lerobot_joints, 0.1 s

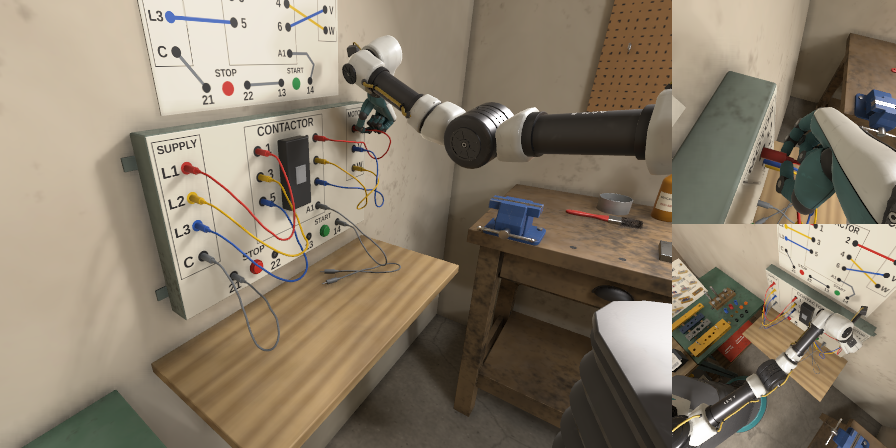R joints 70 37 43 -10 -93 94, 532 -673 372, 50 0 -87, -45 -86 -25, 0, tips 13 37 105, 19 55 108, 7 45 63, -10 42 56, -22 42 51. Torso joints 448. Base. Camera 348 306 549, 23 -88 -41, -97 -25 -2
{"j1.pos": 70.3, "j2.pos": 37.4, "j3.pos": 43.5, "j4.pos": -9.7, "j5.pos": -93.1, "j6.pos": 93.6, "grip.pos": 0, "thumb_x.pos": 12.9, "thumb_y.pos": 36.6, "thumb_z.pos": 104.8, "index_x.pos": 19.3, "index_y.pos": 55.0, "index_z.pos": 107.8, "middle_x.pos": 6.7, "middle_y.pos": 44.9, "middle_z.pos": 62.8, "ring_x.pos": -10.1, "ring_y.pos": 42.1, "ring_z.pos": 56.4, "little_x.pos": -21.8, "little_y.pos": 41.6, "little_z.pos": 51.3, "t1.pos": 448.0, "forward.pos": 0.0, "left.pos": 0.0, "turn_left.pos": 0.0}

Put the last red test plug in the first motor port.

{"j1.pos": 70.5, "j2.pos": 37.2, "j3.pos": 43.2, "j4.pos": -9.7, "j5.pos": -93.0, "j6.pos": 93.4, "grip.pos": 0, "thumb_x.pos": 17.9, "thumb_y.pos": 39.6, "thumb_z.pos": 103.8, "index_x.pos": 19.3, "index_y.pos": 52.0, "index_z.pos": 104.7, "middle_x.pos": 6.7, "middle_y.pos": 43.9, "middle_z.pos": 67.8, "ring_x.pos": -10.1, "ring_y.pos": 40.1, "ring_z.pos": 58.4, "little_x.pos": -21.8, "little_y.pos": 41.7, "little_z.pos": 53.3, "t1.pos": 448.0, "forward.pos": -0.1, "left.pos": 0.0, "turn_left.pos": 0.0}
